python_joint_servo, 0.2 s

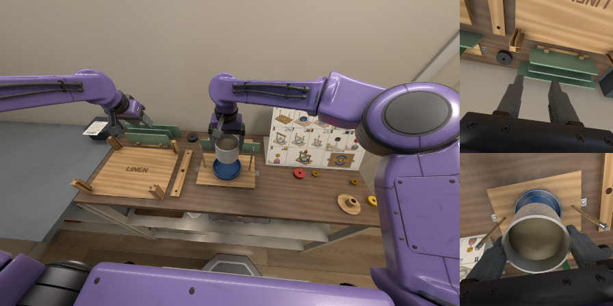R joints 124 1 61 75 -22 -91 86, 505 46 186, 0 0 -100, -1 100 0, 90. L joints 166 40 5 105 -39 -51 33, 555 370 223, 42 0 -91, 0 100 0, 40. Torso joints 752. Base. Camera 127 7 603, 63 5 -78, 8 -100 0
right.servo_j([2.159, 0.022, 1.062, 1.312, -0.385, -1.589, 1.509])
right.gripper.move(0.090)
left.servo_j([2.897, 0.691, 0.087, 1.835, -0.675, -0.894, 0.576])
left.gripper.move(0.040)
torso.move(0.752)
base.move(0.000, 0.000, 0.000)

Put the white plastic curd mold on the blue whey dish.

right.servo_j([2.098, 0.008, 1.027, 1.336, -0.470, -1.486, 1.492])
right.gripper.move(0.084)
left.servo_j([2.899, 0.692, 0.086, 1.837, -0.677, -0.894, 0.576])
